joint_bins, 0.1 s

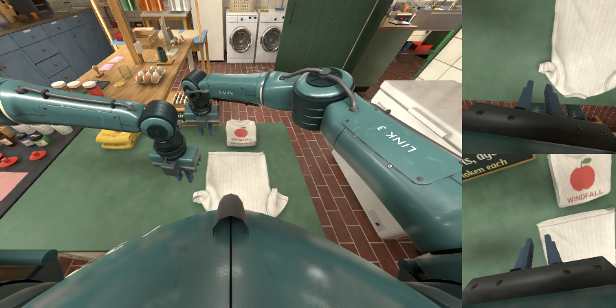R joints 92 -11 -105 50 -88 74 62, 554 94 147, 17 1 -98, 0 -100 -1, 24. L joints 102 42 -111 126 89 -74 73, 349 136 154, 0 0 -100, -16 -99 0, 24. Torso joints 447. Base. Head 0 50. Camera 107 0 550, 64 0 -77, 0 -100 0

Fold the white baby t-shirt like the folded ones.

128 128 128 127 128 128 127 56 128 128 128 127 128 128 127 55 128 128 128 128 128 128
